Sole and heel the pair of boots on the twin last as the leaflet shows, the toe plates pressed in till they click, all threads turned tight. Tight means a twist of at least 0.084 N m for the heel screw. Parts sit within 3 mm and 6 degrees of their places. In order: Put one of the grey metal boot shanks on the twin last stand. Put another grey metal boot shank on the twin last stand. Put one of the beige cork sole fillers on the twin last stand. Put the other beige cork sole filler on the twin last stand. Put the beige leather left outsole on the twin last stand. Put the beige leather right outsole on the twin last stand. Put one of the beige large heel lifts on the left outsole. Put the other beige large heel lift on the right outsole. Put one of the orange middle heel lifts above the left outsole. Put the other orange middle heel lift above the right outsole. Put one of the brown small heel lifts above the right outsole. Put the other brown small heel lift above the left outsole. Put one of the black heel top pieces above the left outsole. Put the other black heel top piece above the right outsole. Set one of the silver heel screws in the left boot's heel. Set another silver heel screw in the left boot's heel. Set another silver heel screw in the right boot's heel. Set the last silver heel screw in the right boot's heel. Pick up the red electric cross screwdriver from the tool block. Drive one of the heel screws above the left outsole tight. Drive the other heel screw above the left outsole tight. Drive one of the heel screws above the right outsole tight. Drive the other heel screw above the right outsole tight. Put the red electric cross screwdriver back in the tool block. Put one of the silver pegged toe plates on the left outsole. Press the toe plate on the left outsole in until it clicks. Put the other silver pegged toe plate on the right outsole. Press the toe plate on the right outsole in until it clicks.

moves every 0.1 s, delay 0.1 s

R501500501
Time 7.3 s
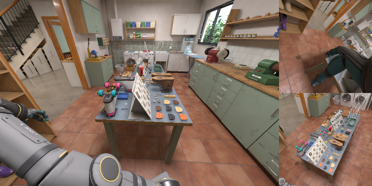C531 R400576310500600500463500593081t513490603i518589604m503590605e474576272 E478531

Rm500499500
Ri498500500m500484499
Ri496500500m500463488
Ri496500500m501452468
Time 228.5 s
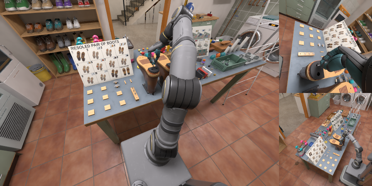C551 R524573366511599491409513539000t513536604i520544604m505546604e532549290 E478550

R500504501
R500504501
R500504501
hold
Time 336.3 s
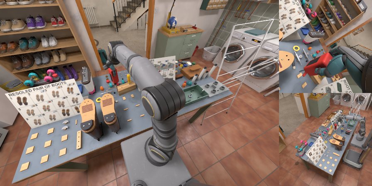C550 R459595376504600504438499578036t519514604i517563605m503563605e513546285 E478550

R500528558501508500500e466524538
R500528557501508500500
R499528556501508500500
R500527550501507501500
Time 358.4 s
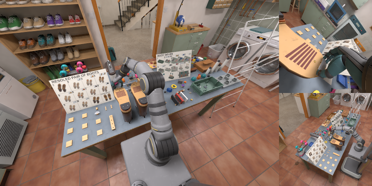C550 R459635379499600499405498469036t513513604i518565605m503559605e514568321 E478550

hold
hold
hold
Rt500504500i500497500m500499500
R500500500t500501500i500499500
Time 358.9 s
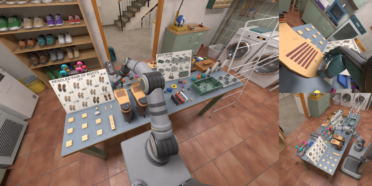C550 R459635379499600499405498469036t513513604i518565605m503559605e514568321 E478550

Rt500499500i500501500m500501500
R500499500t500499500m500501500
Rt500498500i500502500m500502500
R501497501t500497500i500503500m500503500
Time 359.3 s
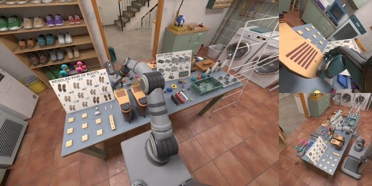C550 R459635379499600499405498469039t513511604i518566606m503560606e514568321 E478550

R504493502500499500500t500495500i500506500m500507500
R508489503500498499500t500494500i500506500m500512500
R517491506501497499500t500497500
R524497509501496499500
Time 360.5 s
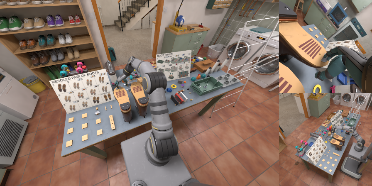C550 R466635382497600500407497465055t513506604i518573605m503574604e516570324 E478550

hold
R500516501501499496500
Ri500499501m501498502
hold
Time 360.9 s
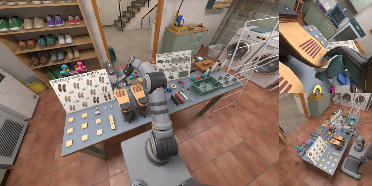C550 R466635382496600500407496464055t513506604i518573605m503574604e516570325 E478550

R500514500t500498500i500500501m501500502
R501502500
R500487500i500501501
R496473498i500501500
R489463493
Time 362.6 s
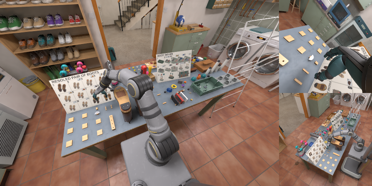C550 R425649357499600500406499466057t513504604i518574606m503574605e499572318 E478550

R468551481500500501500
R470548482
R476539486500501501500
R483528490
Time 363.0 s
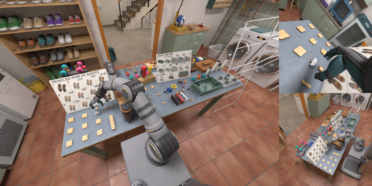C550 R414667351498600499406498466057t513504604i518574606m503574605e491583321 E478550

R491515495
hold
hold
hold
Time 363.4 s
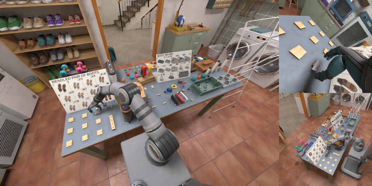C550 R410673349498600500406498467057t513504604i518574606m503574605e489586321 E478550

hold
R501499500
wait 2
R501509497499499500500
R500518494499498500500
R500523494
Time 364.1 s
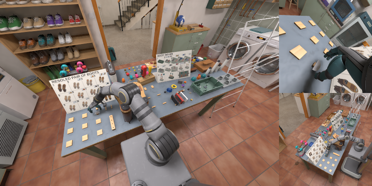C550 R410675348498600499406498466057t513504604i518574606m503574605e489587322 E478550

R500519497
R501511499500499501500
hold
hold
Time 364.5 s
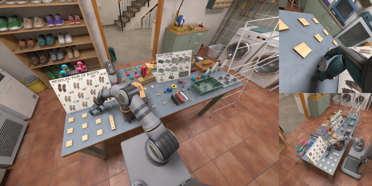C550 R410680347497600499407497464057t513504604i518574606m503574605e488590323 E478550

hold
Rt500503500i500498500m500497500
Rt500506500i500496500m500495500
Ri500496500
Rt500505500i500496500m500495500
Rt500505500i500496500m500495500
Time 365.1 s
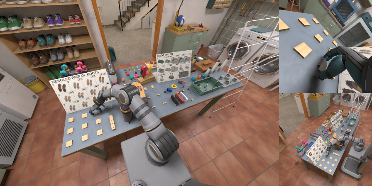C550 R410680347497600499407497464049t513509604i518571606m503570605e488590323 E478550

Ri500495500m500495500
Rt500504500i500495500m500495500
Rt500504500i500495500m500495500
Rt500499500i500500499m500495500
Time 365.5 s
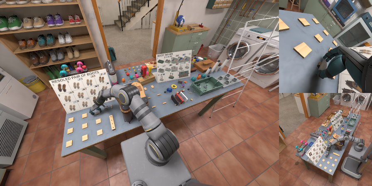C550 R410680347497600499407497464040t513513604i518566606m503564605e488590323 E478550

Ri500501500m500495500
Rm500497500
Rt500506500i500496500m500500499
Rt500509499i500494499
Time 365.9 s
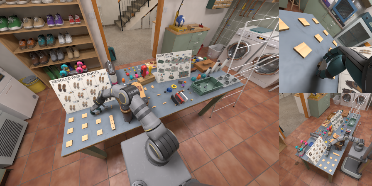C550 R410680347497600499407497464040t513511604i518567605m503560606e488590323 E478550

Rt500506500i500496500
Rm500499500
Rm500498500
Ri500496499
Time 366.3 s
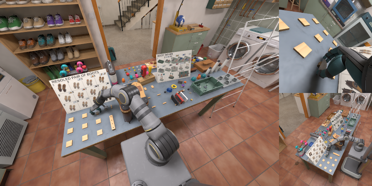C550 R410680347497600499407497464038t512513605i518566606m503562605e488590323 E478550

Rt501505499
R501498501
R502488501t501506499
R505474503e503482493
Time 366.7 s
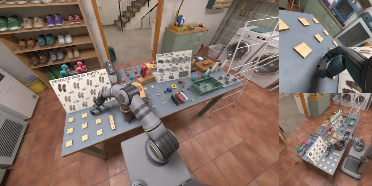C550 R410680347497600499407497464038t513513604i518565605m503561605e488590323 E478550

R513460507
R523451512i499496500
R532446517
R537445520t501507500i499495500
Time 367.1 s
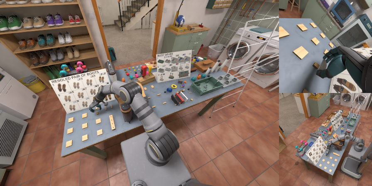C550 R415666350497600499407497465037t513513604i518565605m503561605e494578320 E478550

R538446521m500498499
R538446521t500507499
R538446521
R538448520
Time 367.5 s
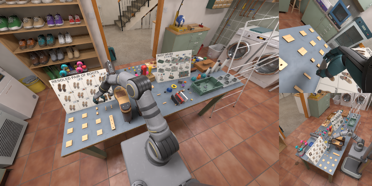C550 R428647357497600499407497464037t513513605i517565605m503561605e503568317 E478550

R535453518
R533461518
R536470519
R542479523
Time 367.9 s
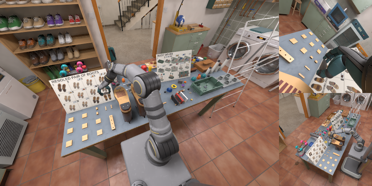C550 R441630363497600499407497464037t513514604i517565605m503561605e510563314 E478550

R550487527
R556493531500499500500
R559496533
R560499533
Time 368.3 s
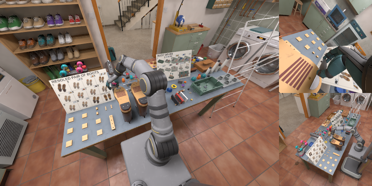C550 R461626374497600499407497464037t513514604i517565605m503561605e516563317 E478550

R559503531
R557508530
R554512529
R549514527
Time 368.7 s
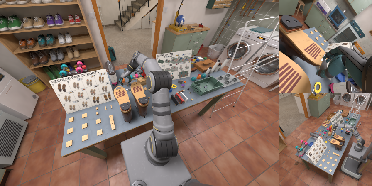C550 R479627384497600499407496464037t513514604i517565605m503561605e523569323 E478550

R537514520
R523513512
R511508505
R504504502
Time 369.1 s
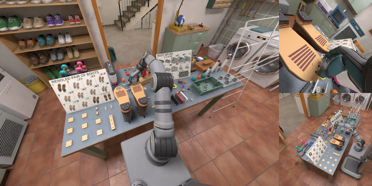C550 R492632390497600499407496464037t513514604i517565605m503561605e526574327 E478550

hold
hold
hold
hold
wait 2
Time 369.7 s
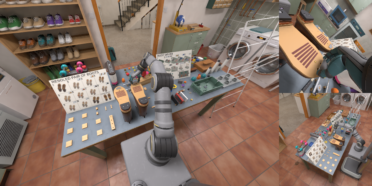C550 R492633391497600499407497464037t513514604i517565605m503561605e526574327 E478550

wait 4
R500500500
R500501501499502499500
R500503501499503499500
R500503501
R500503500
R500503500
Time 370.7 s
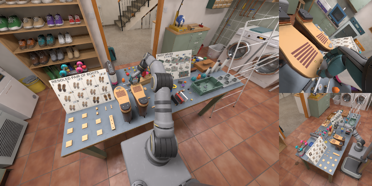C550 R492634391498600498406497466037t513514604i517565605m503561605e526574327 E478550

R500503500t499507499i501494499m500499500
R500503500
R500502500
hold
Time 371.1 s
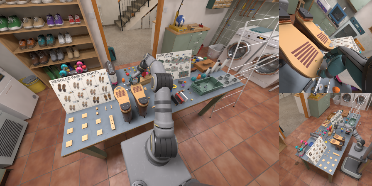C550 R492635391498600498406497466037t511514604i518565605m503561605e526574328 E478550

hold
hold
Rt502507499i499495499
Rt501505499i499496499
R500500500t500502500i500499500m500499500
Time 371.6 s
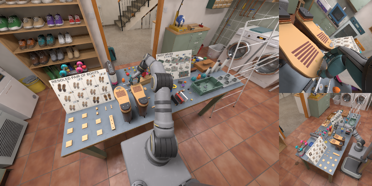C550 R492635391498600498406497466037t511514604i518565605m503561605e526574328 E478550

Rt499499500i501500500m500501500
Rt500499500i501501500m500502500
Rt500498500i500502500m500503500
R501499500t500498500i500503500m500503500
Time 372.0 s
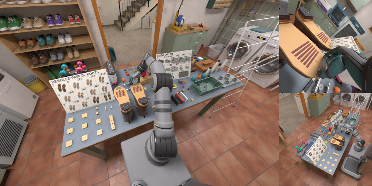C550 R492635391498600498406497466040t511512604i519566605m503563605e526574328 E478550

R501497500t500495500i500506500m500507500
R504493501t501495500i499505500m500508500
R507489503501499499500
R516492507501498498500
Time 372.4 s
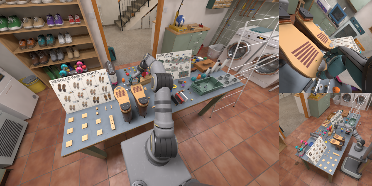C550 R493634391498600498406497466051t511508604i519572605m503570605e526574327 E478550

R522498511501498498500t501499500
R520506510501498499500m501501500
R512511506501499499500
R505512502
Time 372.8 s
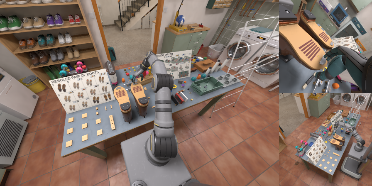C550 R499634394500600500407500464053t512506604i518572605m503572605e528578330 E478550

R502512500
R501515500
R501517500m500500501
R500517500i500500501
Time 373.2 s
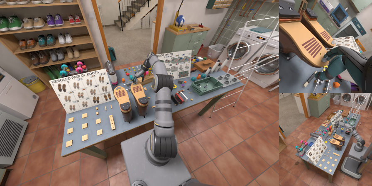C550 R500635395498600500407498464054t512506604i517572605m503572604e528578330 E478550

hold
Rm501500502
Rm501501502
hold
